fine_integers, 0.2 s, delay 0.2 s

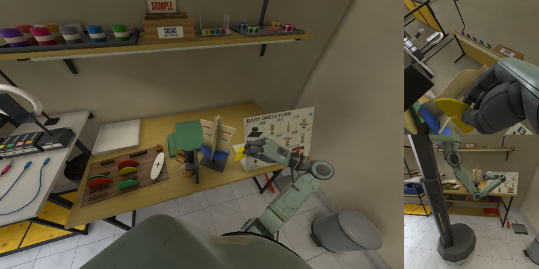R 487 219 1011, -16 77 -62, -35 54 76, 0, tips 20 49 148, 31 67 150, 7 65 149, -13 52 68. Base. Head 51 46. Camera 81 62 1520, 44 54 -72, 77 -63 0
48742,21906,101061,-6178,27437,13630,0,2027,4856,14779,3053,6697,14957,651,6501,14912,-1346,5217,6765,0,0,0,8828,8017

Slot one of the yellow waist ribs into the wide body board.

48573,27305,101393,-6792,26769,13423,0,1837,7702,13433,2725,5089,14304,652,5263,14267,-1345,5225,6767,3,0,2,8823,8017
